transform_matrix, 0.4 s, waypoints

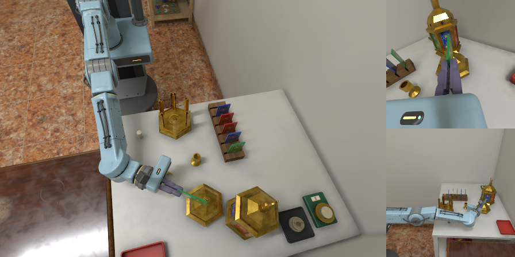R 903 196 98, 58 81 -1, 81 -58 0, 3. Camera 1030 180 707, -45 15 -88, 24 97 5
matrix: 0.010 0.811 0.584 0.903 0.010 -0.585 0.811 0.196 1.000 -0.002 -0.014 0.098; gripper: 0.003

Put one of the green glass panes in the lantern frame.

matrix: 0.009 0.893 0.449 0.877 0.013 -0.449 0.893 0.214 1.000 -0.002 -0.016 0.098; gripper: 0.000
